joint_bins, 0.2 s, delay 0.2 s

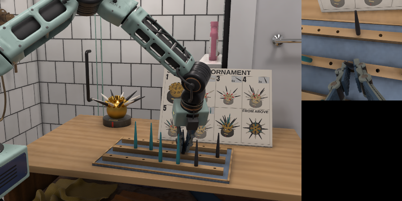R joints 41 50 -27 89 64 57 -119, 446 -436 52, 47 15 -87, 31 -95 0, 11. Torso joints 374. Base. Camera -542 -535 425, 95 20 -22, 21 -98 0

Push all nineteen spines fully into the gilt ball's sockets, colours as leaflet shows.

126 120 125 127 121 134 136 0 128 128 128 128
